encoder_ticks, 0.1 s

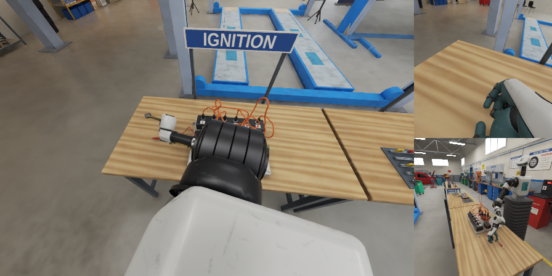R joints 1 31 78 -4 -47 95, 463 -528 44, 45 12 -88, 26 -97 0, 13, tips 17 27 106, 17 67 108, 6 43 74, -10 41 66, -21 39 60. Torso joints 444. Base. Head -73 55. Camera 12 -74 736, 17 -54 -82, -95 -30 0
2057,2402,2931,2005,1514,3126,13,17,27,106,17,67,108,6,43,74,-10,41,66,-21,39,60,444,0,0,2048,1222,2675

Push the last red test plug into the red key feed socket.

2056,2401,2933,2003,1512,3127,13,17,27,106,17,68,107,6,43,74,-10,41,66,-21,39,60,444,-1,2,2048,1222,2675
